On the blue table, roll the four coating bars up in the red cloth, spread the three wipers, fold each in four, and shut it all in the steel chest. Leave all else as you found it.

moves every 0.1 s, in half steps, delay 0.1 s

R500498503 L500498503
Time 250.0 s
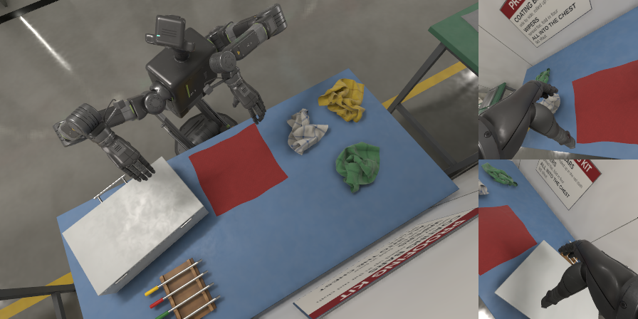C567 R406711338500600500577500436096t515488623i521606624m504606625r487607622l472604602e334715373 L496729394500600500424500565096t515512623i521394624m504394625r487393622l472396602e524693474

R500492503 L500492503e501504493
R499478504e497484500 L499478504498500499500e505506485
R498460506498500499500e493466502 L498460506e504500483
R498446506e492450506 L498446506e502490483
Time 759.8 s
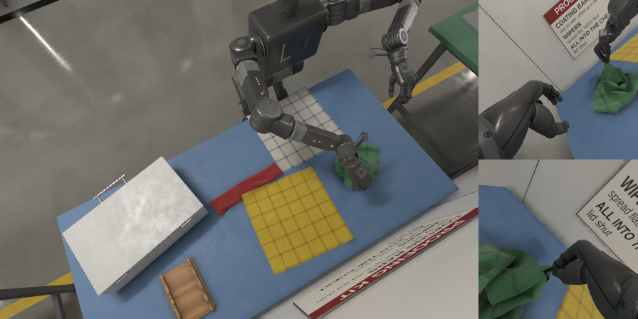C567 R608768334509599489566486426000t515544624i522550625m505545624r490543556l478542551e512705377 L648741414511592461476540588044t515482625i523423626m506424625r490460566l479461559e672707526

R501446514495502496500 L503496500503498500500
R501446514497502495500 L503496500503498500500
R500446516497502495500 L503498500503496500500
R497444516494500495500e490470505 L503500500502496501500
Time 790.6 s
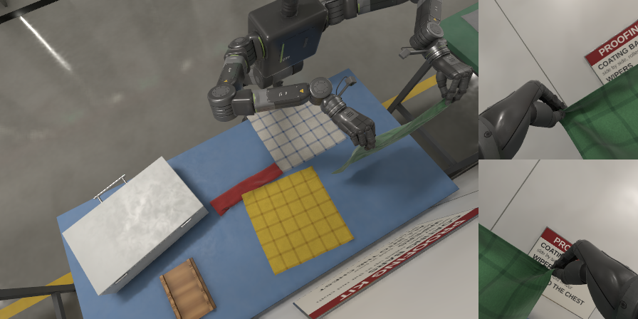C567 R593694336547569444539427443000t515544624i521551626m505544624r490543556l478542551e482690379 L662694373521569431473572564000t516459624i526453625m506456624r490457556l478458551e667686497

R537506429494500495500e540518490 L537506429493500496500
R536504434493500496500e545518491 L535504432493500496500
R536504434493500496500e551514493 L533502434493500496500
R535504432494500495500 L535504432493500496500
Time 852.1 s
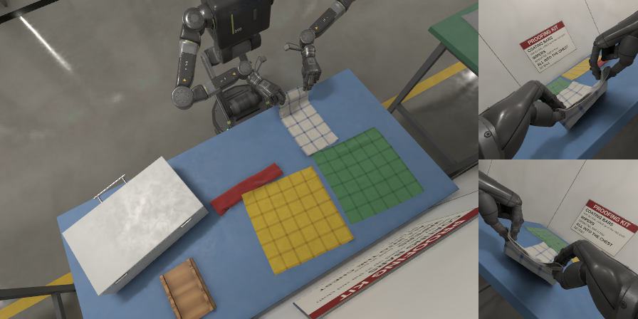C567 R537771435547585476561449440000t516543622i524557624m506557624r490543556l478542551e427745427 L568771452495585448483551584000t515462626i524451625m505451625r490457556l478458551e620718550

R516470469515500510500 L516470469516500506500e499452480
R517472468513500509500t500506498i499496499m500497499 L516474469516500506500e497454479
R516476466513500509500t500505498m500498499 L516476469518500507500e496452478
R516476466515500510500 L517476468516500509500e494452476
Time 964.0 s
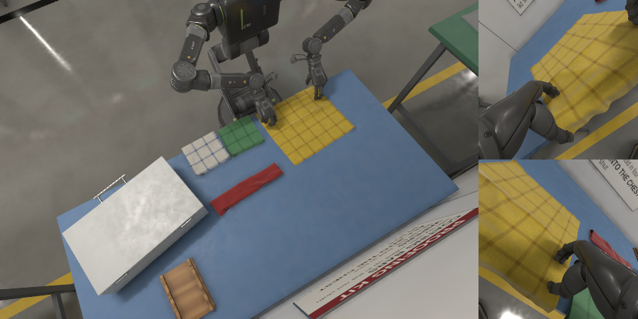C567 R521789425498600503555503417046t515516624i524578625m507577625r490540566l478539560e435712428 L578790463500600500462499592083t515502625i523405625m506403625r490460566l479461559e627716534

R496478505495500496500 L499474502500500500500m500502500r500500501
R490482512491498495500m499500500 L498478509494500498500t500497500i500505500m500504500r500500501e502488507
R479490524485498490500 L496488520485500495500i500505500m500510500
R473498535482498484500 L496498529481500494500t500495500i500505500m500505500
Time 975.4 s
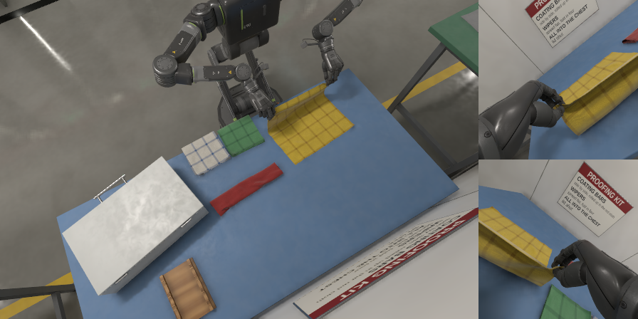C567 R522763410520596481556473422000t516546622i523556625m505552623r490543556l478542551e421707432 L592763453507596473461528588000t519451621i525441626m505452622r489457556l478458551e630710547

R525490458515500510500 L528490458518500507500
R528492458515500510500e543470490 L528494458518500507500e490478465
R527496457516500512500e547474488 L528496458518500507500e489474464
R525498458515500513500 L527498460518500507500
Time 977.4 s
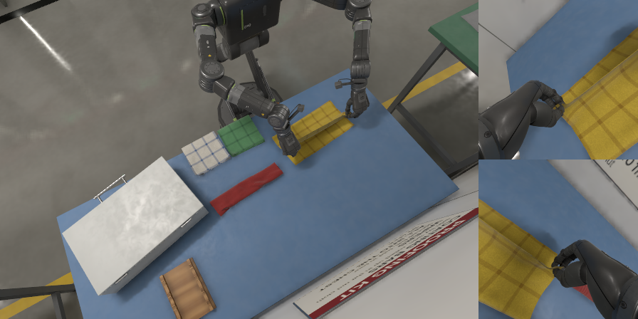C567 R543779377493598519557519420000t516546622i523556625m505552623r490543556l478542551e466713427 L613779419487598515461481590000t519451621i525441626m506452622r489457556l478458551e616714512

hold
Lt499483491
Li496517494
hold
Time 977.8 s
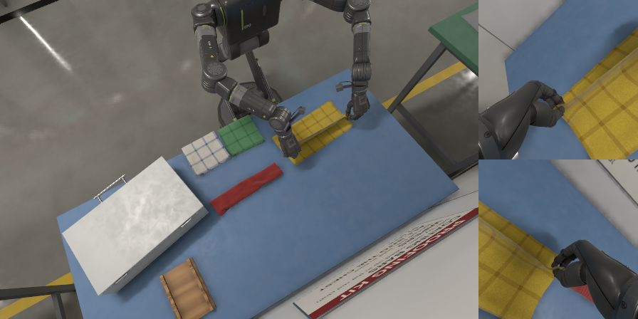C567 R543779376493598518557519420000t516546622i523556625m505552623r490543556l478542551e465713427 L613779419487598516461481590000t520452621i525442626m507452623r489457556l478458551e615714512

Lt499482491
Lm498508496
R500500500 L502500501
R507508495502500501500 L504508498i495517493
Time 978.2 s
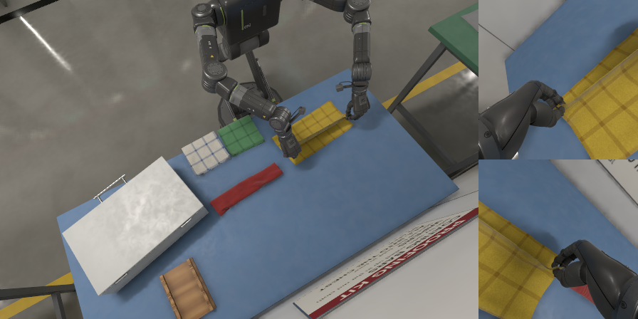C567 R543779376493598518557519420000t516546622i523556625m505552623r490543556l478542551e466713427 L613780419487598516461481590000t519451621i526442626m504454622r489457556l478458551e615714512

R511514491 L508514494502502501500m501504497e487506484
R512518489503502503500 L512518492504502501500
R512516489 L512516492
R512518489502502501500 L510518495503502500500
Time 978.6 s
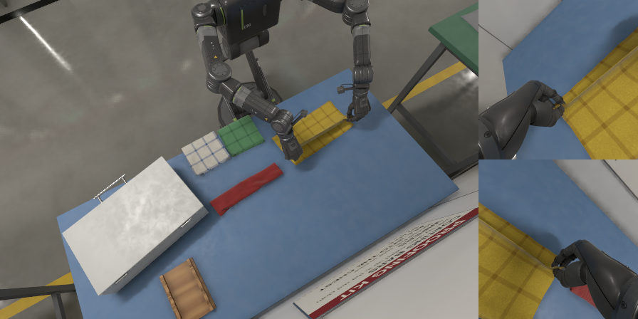C567 R546782374492598520556521420000t516546622i523556625m505552623r490543556l478542551e473717429 L615783417487598518462479590000t519451621i526442626m504455621r489457556l478458551e613716509

R511516491502500501500 L507516495502502501500
R507512495 L505512497
R503510497 L505510497
R503508497 L503510497
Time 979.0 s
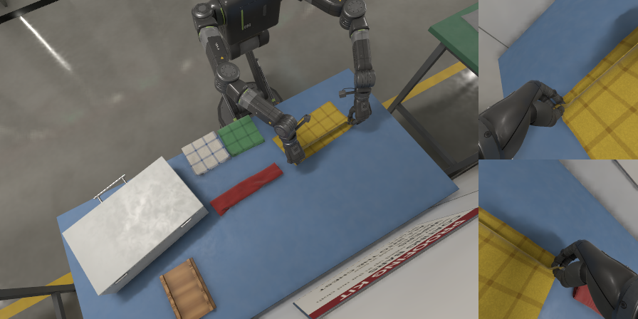C567 R548786372491597522556523420000t516546622i523556625m505552623r490543556l478542551e478720431 L617786416486597519463477590000t519451621i526442626m505455621r489457556l478458551e611719507

R504510495 L501510498
R503512497 L503510500
R501508498 L503508500
R500502500
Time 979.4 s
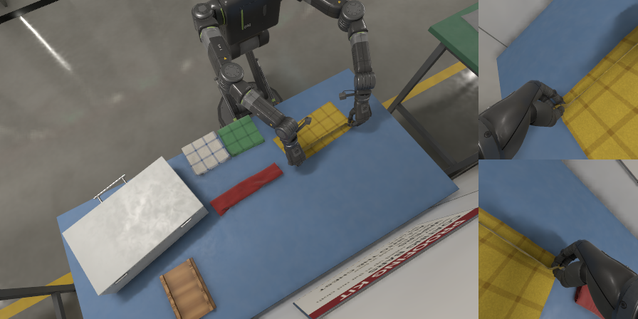C567 R549789371491597521556523420000t516546622i523556625m505552623r490543556l478542551e482722432 L618789415486597519463477590000t519451621i526442626m505455621r489457556l478458551e610721506

hold
hold
R497498503m501491495
hold
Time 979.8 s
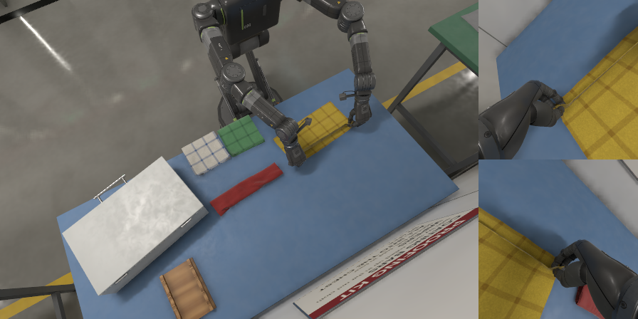C567 R549789371491597521556522420000t516546622i523556625m505552623r490543556l478542551e482723432 L618789415486597519463478590000t519451621i526442626m505455621r489457556l478458551e610721506

hold
Rt502519490m499490495
R496496505
hold
Ri497487495
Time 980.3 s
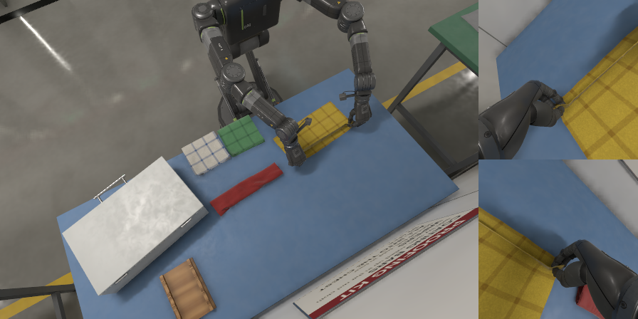C567 R549789371491597521556523420000t517546622i524556625m507553624r490543556l478542551e482722432 L618789415486597519463477590000t519451621i526442626m505455621r489457556l478458551e610721506

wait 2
R499496502498500499500t501518491i498489495m499492495 Lt499485493i495516494m501503498r500500501
Rt500507497i499495498m499498498r500500503l500499501 L500496500498500499500t498496498i496509496m501496501l500500502
R498494499497500497500t499492502i500502500m500506501r500496505l501498505 L501496498497500497500t496511502i498500498m501488503r500502506l501503505
Rt498486503i500505501m500509502r500497509l501497506 L501496498t496517504i499497499m501485504r501503507l501502507
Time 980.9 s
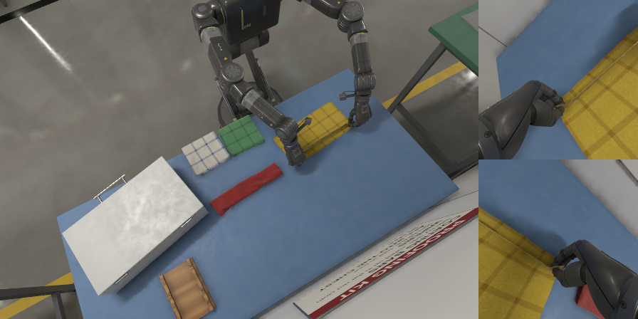C567 R549789371492598521556522420000t517546622i524556625m506553623r490543558l478541552e481722432 L618789415487597518463478590000t519451621i525441626m506454621r490458557l478458552e610721506

R498494499497500497500t498485503i500505500m501509502l501499506 L501496498496500499500t495519504m501484504r500502507
R502494501497500497500t499492501i500503500m500503501l500500504 L500494497496500499500t497512502i500499500l500500504
R503494497495500496500t500493500i500506500m500505500l500500502 L501494496494500498500t499508500i500495500m500493500r500500502
R505494494494500495500t500495500m500505500r500500501l500500501 L504494493493500496500i500495500r500500501
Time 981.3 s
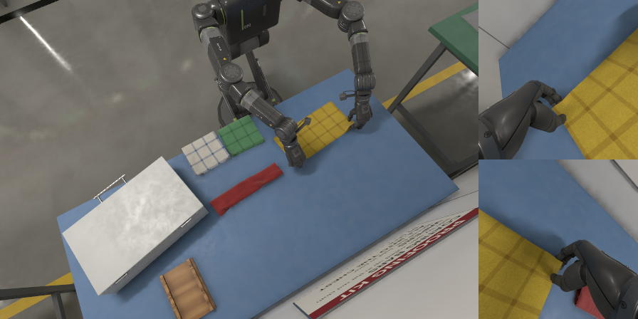C567 R550788370494598519556519419015t515532624i524561625m506562626r490540565l479539559e480722431 L618789414488598516462481591016t514469624i524439625m507437625r490460565l479461559e610721506

R505496491493502496500 L507494492493500496500
R507496492493500496500 L505494491493500496500t501501500i500498500
R507496492493500496500 L505494491493500496500
R507494492494500495500t500498500i500502500m500501500 L505494491491500498500t500502500i500498500m500498500
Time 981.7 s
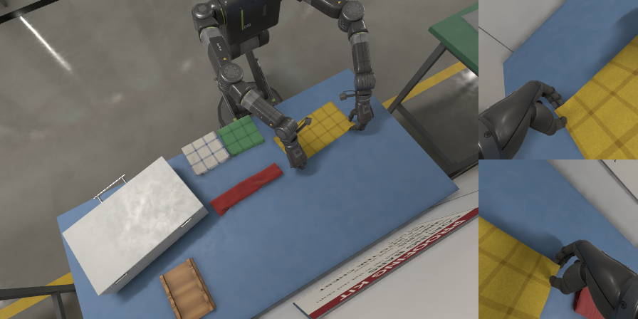C567 R551788367496599514556513419024t515527624i524566625m506567626r490540566l479539559e481722432 L620788412490599511462486592024t515473624i524434625m506433625r490460566l478461560e611721506

R505490491491500492500m500502500 L506492490490500496500t500502500i500498500
R506486490488500492500 L508488488487500494500
R505484488488500492500i500501500 L508484488487500494500
R507484492488500492500t500498500i500502500m500502500 L505482491487498494500t500503500i500497500m500497500
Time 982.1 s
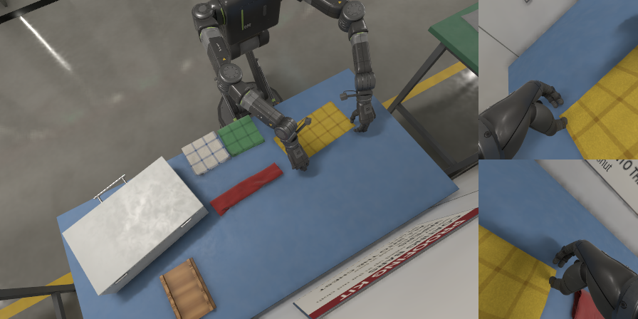C567 R553786365501600507557505418027t515526624i524568625m506568626r490540566l479539559e479722431 L622787409493600503462495592028t515475624i524432625m506432625r490460566l478461560e612721507

R501480508491504495500t500493500i500506500m500506500e479476490 L492478503491496495500t500506500i500494500m500494500
R495474530494508500500 L477474517498492496500e512470513
R487470539497510503500i500504500 L469470524501490496500
R489468543499510504500 L469468526502490494500
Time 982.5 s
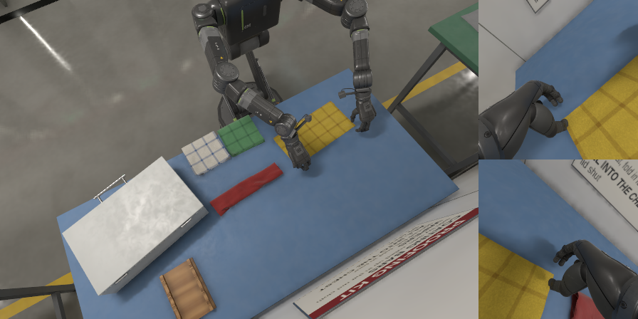C567 R554782367503600501554500416039t515520624i524573626m506574626r490540566l479539559e473714429 L620783409497600498458500591038t515480624i524426625m506426625r490460566l478461560e614715511

R489470541499510504500 L469472526504490495500
R491472537497510503500 L472472523503492497500
R493482523 L481482516501494498500
R496492510
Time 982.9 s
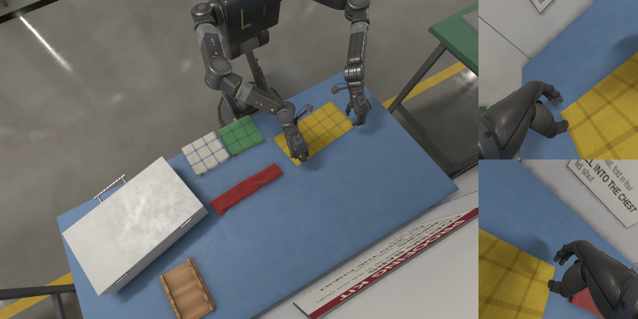C567 R552777374501600500548499412040t515519624i524574626m506574626r490540566l479539559e469708428 L614777414500600500452500588040t515480624i524426625m506426625r490460566l478461560e616711513

R499498502502500501500
hold
hold
hold
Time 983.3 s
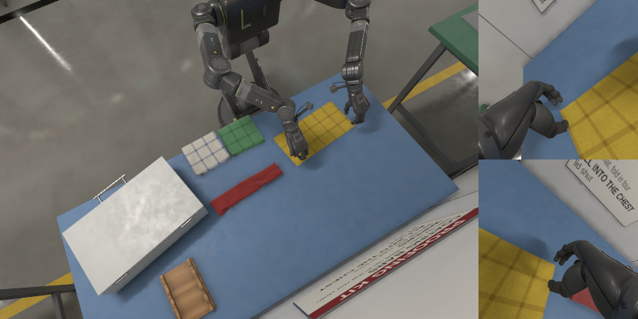C567 R552777374500600500548500412040t515519624i524574626m506574626r490540566l479539559e469708428 L614777414500600500452500588040t515480624i524426625m506426625r490460566l478461560e616711513

L497496503
R499496504 L496496505
R500496503
L497496503
